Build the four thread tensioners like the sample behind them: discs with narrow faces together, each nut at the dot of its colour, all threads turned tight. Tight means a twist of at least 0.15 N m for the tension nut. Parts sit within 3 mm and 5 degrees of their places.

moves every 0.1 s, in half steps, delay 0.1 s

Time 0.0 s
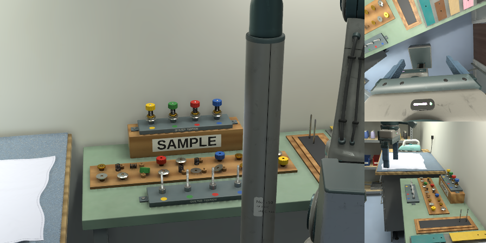C523 R613608568500600500599500484110e572549490

hold
B502500505
B506500517
B513500535
R497500503 B518501551
B522501563
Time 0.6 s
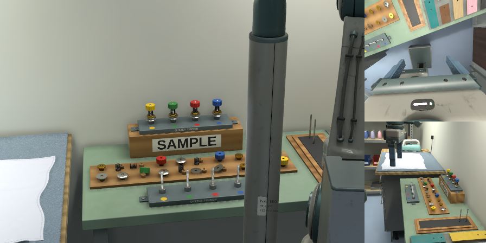C523 R606608575500600500600500491110e571549493

B524502567
B525502567
B523501563
B520501553
B515501541
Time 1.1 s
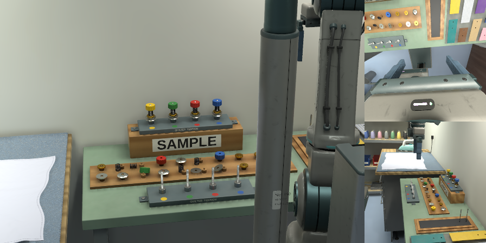C523 R577608595500600500599500515110e563549507

B509500525
R502500500
R504500499
R504500499
hold
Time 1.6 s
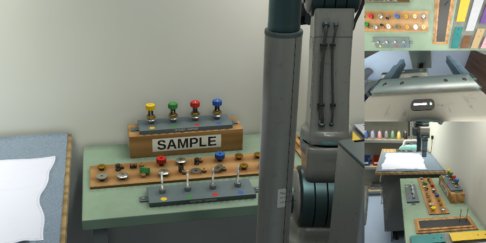C523 R569608598500600500598500522110e560549511

hold
R498516515500500500460
R492536533500502500460
R488560551500502500460
R486576559500502500472
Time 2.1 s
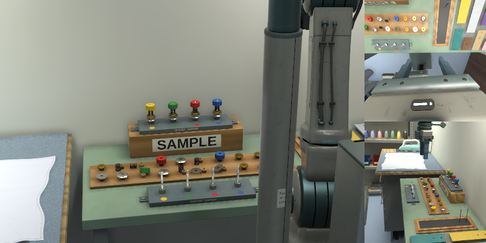C523 R568613603500600500598500521056e560550515

R487588561500504500500
R488592559
R489594552502504500500
R490594548
R491596546500504500500
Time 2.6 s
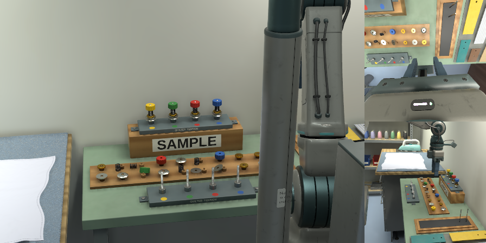C523 R565638619501600500598500518042e560556533

R490600542
R492602539502502501500
R492600535502504501500
R495602530
R494600526500502500500
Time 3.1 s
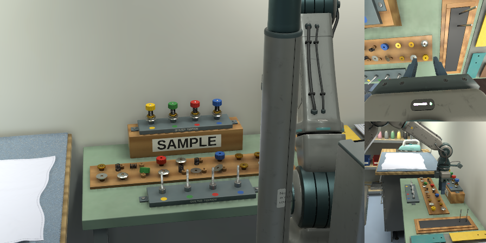C523 R563665630500600500599500515042e559566550

R494582518500502500500
R497558511502502500500
R500528506502502500500
R500508502
hold
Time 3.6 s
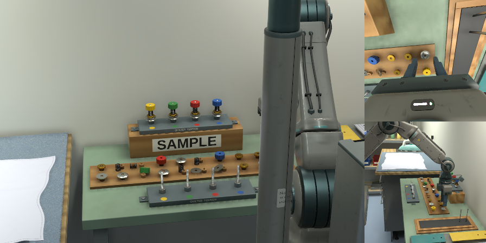C523 R562682634500600500599500513042e559575560

hold
R500514502
R500530502
R499540502
R499536502
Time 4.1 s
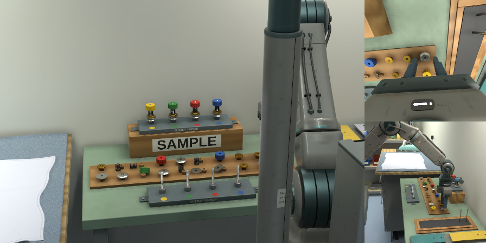C523 R562686634500600500599500513042e559576562

R500526500
R500516500
hold
R500502500
R500500500500500500460
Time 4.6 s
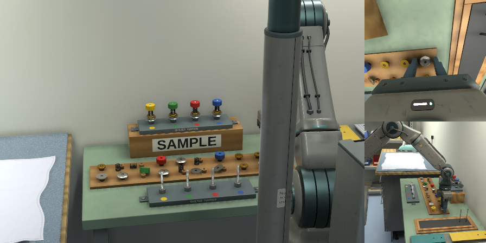C523 R562691634500600500599500513042e559579565

R502500500500500500460
R500500500500500500462
R500500500
hold
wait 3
R500484500
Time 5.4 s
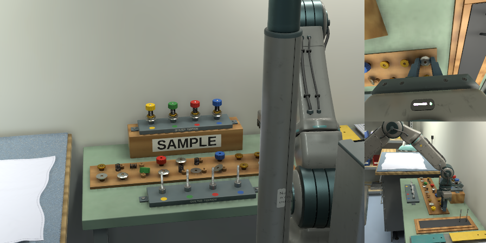C523 R562691634500600500599500513028e559579565

R500466498
R490450484
R477440467
R461442446
R449454430
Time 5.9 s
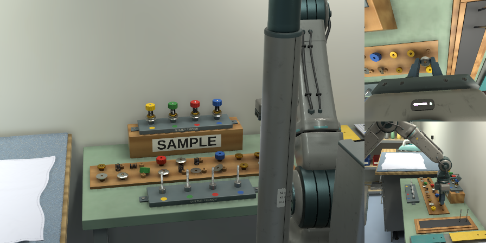C523 R558680629500600500599500513028e557573558

R443468422
R441478416
R441488414
R439494415
R439502416
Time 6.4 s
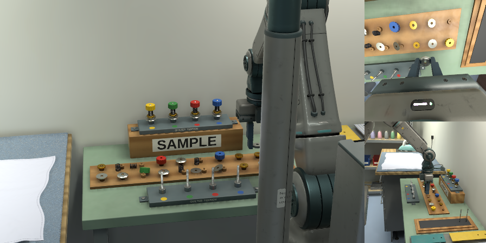C523 R543673607500600500599500513028e552560541

R442508420
R452510434
R467508453
R483506475
hold
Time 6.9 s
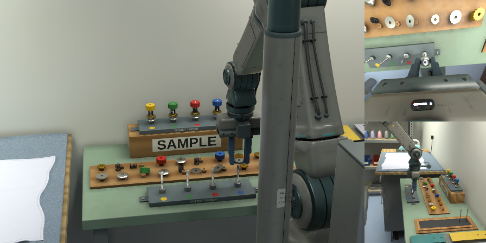C523 R530675590500600500599500513028e548555530

hold
hold
R500504502
R500510502
R500516502
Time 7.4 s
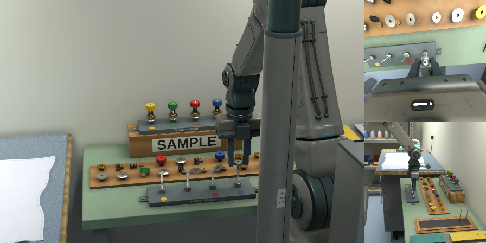C523 R530676590500600500599500513028e548555530

R500520500
R500528500
R500536500
R500540500
R500538500
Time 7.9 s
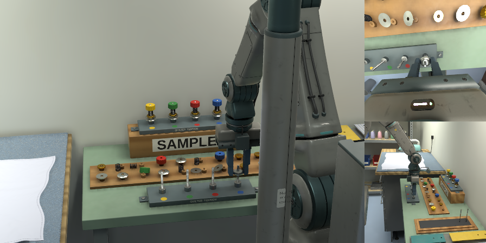C523 R530684590500600500599500513028e546558535

R500528500
R500516500
hold
hold
hold
R500500500500500500514
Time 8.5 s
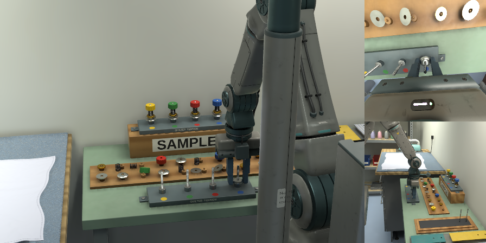C523 R530689590500600500599500513028e545560539

hold
hold
hold
R502496508
R502488522
R510480541
